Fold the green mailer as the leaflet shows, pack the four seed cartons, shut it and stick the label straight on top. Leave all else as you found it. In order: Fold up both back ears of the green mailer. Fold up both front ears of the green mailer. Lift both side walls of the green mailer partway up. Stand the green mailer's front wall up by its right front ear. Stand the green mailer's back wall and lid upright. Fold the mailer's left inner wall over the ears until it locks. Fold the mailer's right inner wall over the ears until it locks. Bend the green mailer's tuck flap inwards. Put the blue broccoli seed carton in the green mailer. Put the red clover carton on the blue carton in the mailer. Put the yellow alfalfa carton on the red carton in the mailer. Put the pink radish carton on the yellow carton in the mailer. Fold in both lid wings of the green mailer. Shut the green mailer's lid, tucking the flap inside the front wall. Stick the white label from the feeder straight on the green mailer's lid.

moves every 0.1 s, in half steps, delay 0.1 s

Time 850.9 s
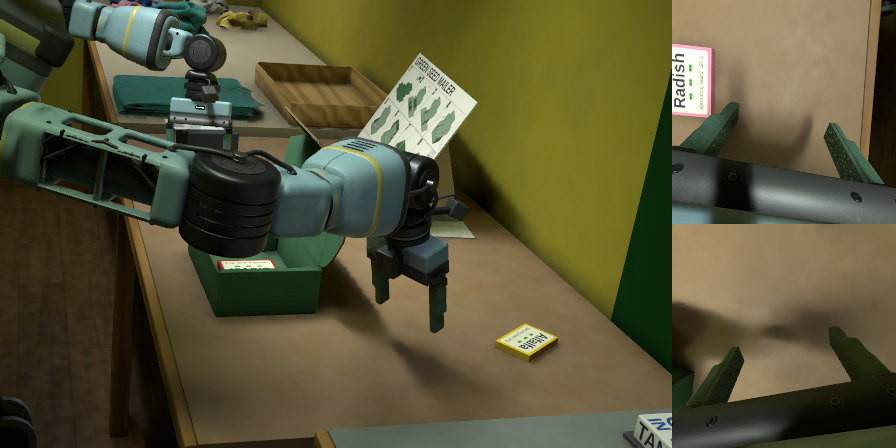C521 R546648560518597517569500428093e485591494 L451651693501597475400501497093e374586714

B554471520
B554472520
B550474519
B542478517
B532483513
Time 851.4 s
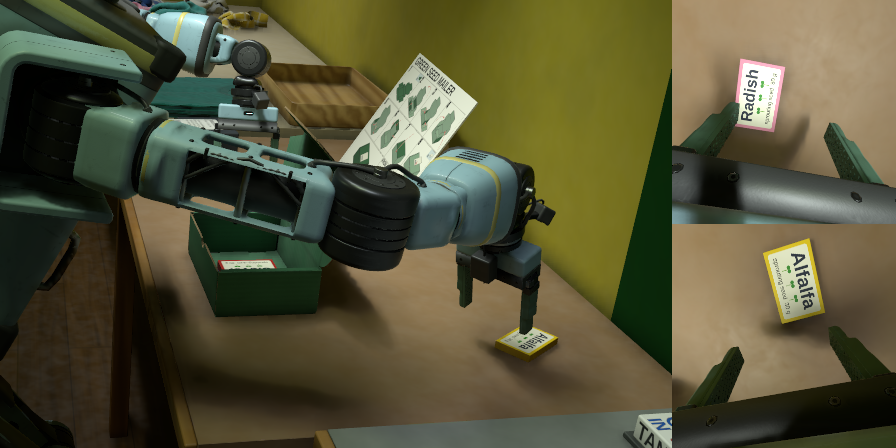C521 R581649569516597519575500434093e527591498 L476651694503597475401500489093e398586708

B520489508
B508496503
hold
R496496501
hold
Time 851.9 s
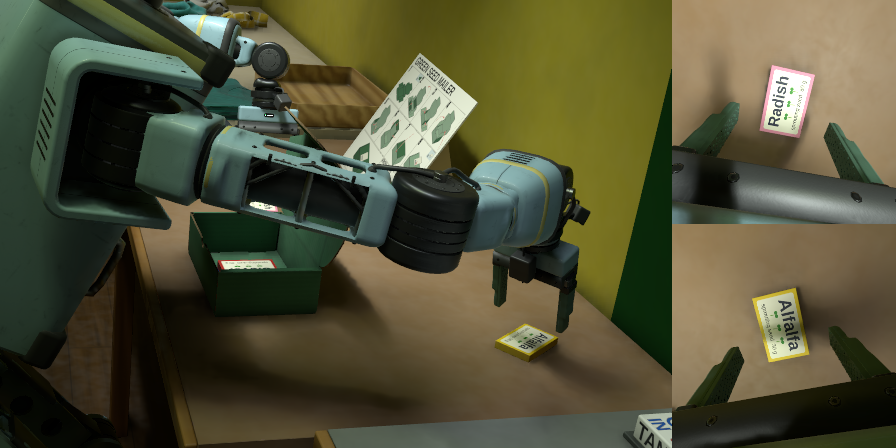C521 R589649572516597519576500435093e534591500 L481651694503597475401500487093e402586708

hold
hold
hold
hold
R505518505500500500495 L501520494500500500495
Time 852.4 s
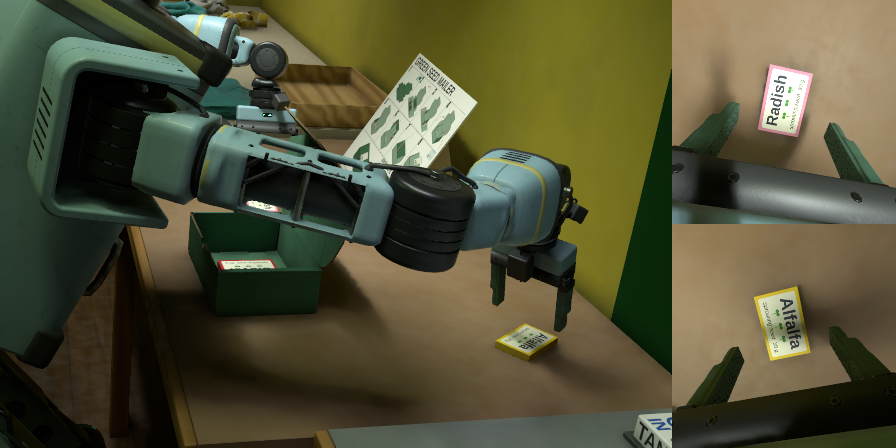C521 R589648572516597519576500435093e534591500 L481651694504597475401500487093e402586708

R512538511498498501489 L505540489502500500489
R513550515 L503550486
R511548513500500500496 L503548486500500500496
R506540508 L503540488
R505530505 L502528492
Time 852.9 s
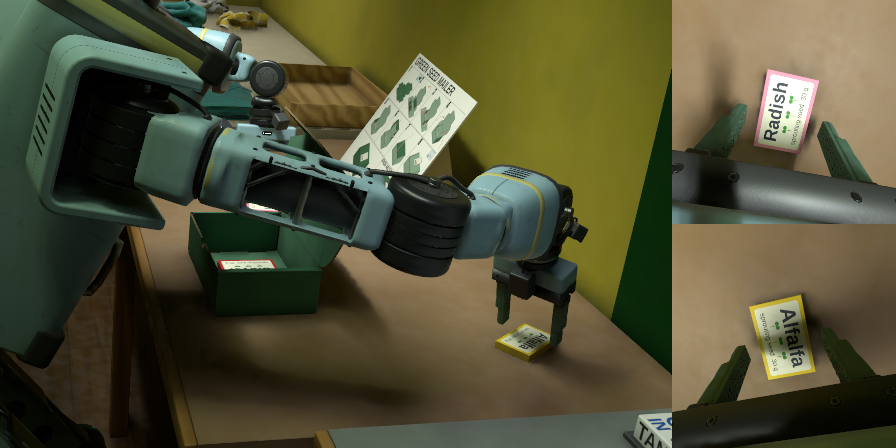C521 R591659575515597519577500436078e533597506 L481661691503597475401500487078e404590707

R503516503 L500514498
hold
hold
R500500500500500500475 L500500500500500500476
R500500500
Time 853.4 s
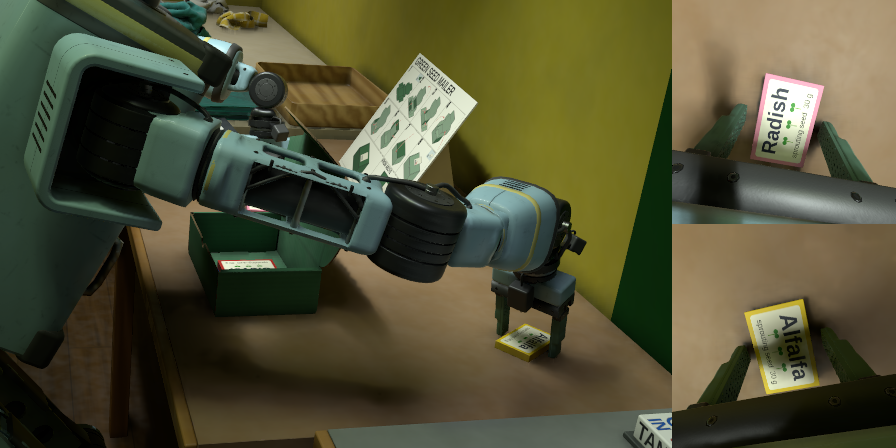C521 R592662575516597519577500436078e533598507 L481664691503597476401500487078e405591707

hold
hold
L500500500500500500494
R500500500500500500495
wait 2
R500476500 L500474500
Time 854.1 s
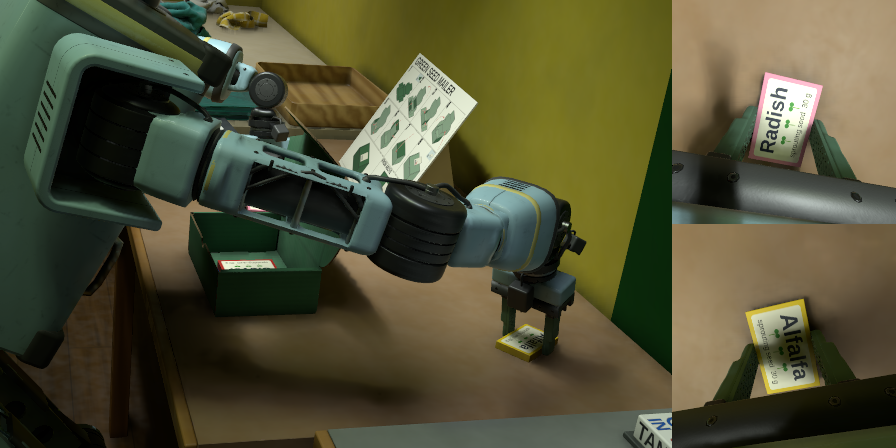C521 R592662575516597519577500436056e533598507 L481664691503597476401500487057e405591707

R500448500 L500442500
R500418498e507456487 L499412498
R493406494500504500500 L499396498
R472406481500512500500 L498404500
R447424465500522502500 L498428500e498476501
